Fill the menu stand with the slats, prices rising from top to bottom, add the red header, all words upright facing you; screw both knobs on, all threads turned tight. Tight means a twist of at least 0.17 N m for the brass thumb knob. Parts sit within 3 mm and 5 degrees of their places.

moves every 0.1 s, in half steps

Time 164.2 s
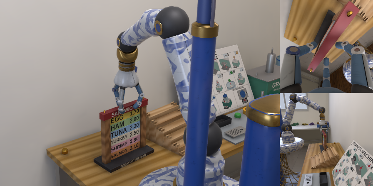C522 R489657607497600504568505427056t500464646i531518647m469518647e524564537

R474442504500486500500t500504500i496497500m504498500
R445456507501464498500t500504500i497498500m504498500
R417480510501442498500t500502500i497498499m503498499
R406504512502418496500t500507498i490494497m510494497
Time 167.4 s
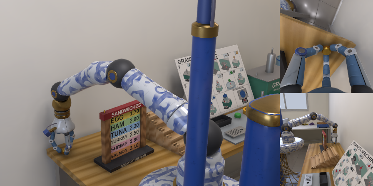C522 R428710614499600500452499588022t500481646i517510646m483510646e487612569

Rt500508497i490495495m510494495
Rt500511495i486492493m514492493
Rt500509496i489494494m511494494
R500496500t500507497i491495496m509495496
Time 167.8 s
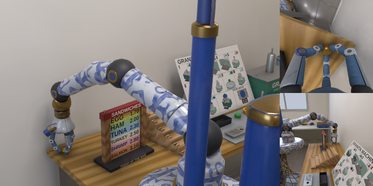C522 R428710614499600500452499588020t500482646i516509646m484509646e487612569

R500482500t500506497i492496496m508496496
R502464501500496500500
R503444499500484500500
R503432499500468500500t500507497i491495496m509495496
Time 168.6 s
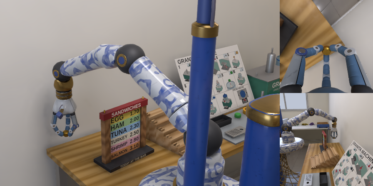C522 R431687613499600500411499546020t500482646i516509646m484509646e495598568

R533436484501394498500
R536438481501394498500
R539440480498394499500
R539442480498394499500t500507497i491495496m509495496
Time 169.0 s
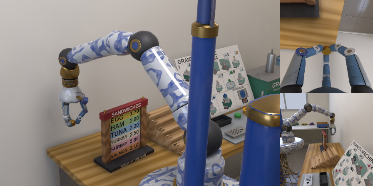C522 R439674609499600500405499469020t500482646i516509646m484509646e506587567

R542444479500394500500t500506497i492495496m508496496
R542446477500394500500i493496497
R545448476499394497500t500505498m507496497
R547448477499394497500t500506498
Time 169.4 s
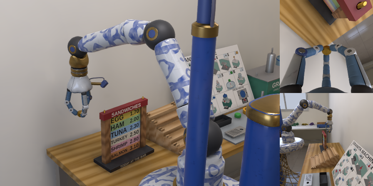C522 R448662604499600500456500410021t500481646i516509646m484509646e518578565

R547450477500394500500t500507497i491495496m508496496
R550452475500396500500i492496496
R550454474498402499500t500506497
R550454474498414499500i493496497m507496497
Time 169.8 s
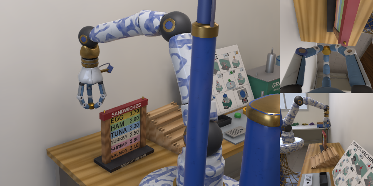C522 R459651598499600500531501405021t500482646i516509646m484509646e529571560

R553460473498436499500i492495497
R551468472499460497500t500507497i491495496m509495496
R536486481501480498500i490494495m510494495
R520504489
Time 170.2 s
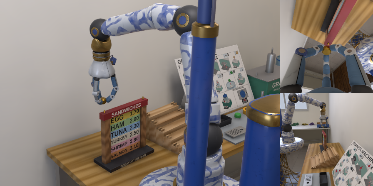C522 R469645593499600501561501421021t500482646i516509646m484509646e537565551

R508508497498500499500m509495495
R503502499i491495496m509495496
hold
hold
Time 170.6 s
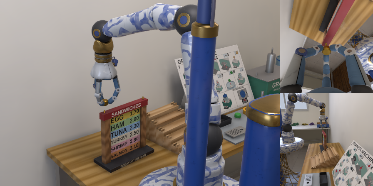C522 R470646592499600500562500421021t500482646i516509646m484509646e538565550

R499512502502500501500
R499526502
R500526500502500501500
R500520500
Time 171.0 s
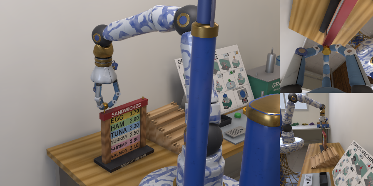C522 R470650593499600501562501421021t500482646i516509646m484509646e538565551

R500516500
R500514500
hold
R503502499
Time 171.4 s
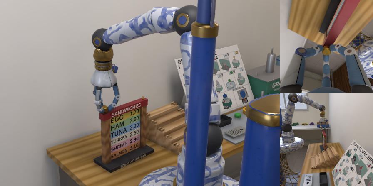C522 R470653593499600501562502421021t500482646i516509646m484509646e537566552

hold
hold
R500502500500550500500t500512495i486492492m516492492
R500502500500600500500t500519490i477487485m524488484
R502502501500618500500t500520489i476487484m525487483
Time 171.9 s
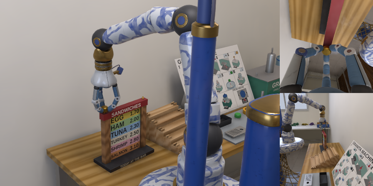C522 R470653593499600501530502405019t500482646i516508646m485509646e536565550

R503502499500620500500m524486484
R501500498500620500500t500519490
R501500498500620500500
R500500500498618499500
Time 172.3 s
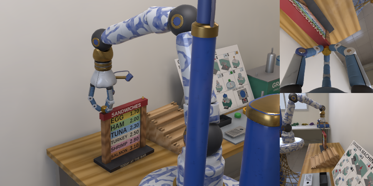C522 R470653593500600501444501417019t500483645i516507645m486510645e533564547

R500500500497618501500i475490485
R500500500500620500500
R501500498500620500500i474490485m522484484
R500500500500618500500
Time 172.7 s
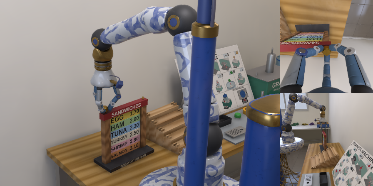C522 R470653593500600500400500492019t500483645i516507645m486510645e531564545

R500500500500618500500
R500500500500618500500
R500500500499620502500
R500500500500620500500
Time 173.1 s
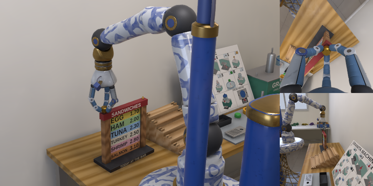C522 R470653592499600499431500572019t500483645i516508645m486510645e529564543

R500500500500620500500i474491484m522483484
R500500500500618500500
R500500500500618500500
R502500501500618500500
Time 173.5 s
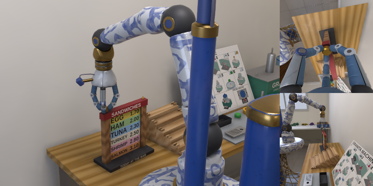C522 R470653592499600499513501599019t500483645i515510645m484508645e528564541

R502500501500618500500
R502500501500620500500i477487485m525488484
R502500501500620500500
R502500501500618500500
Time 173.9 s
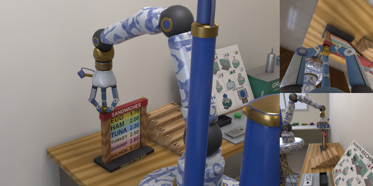C522 R470653593498600500585502552019t500483645i514510645m484506645e527563540

R502500501500614500500t500514493i482489490m520491489e502498496
R503500499500588500500t500505498i494496497m507497497
R503500499500554500500t500499500i500501500m499500500
R500502500500510500500i500501500m499500500
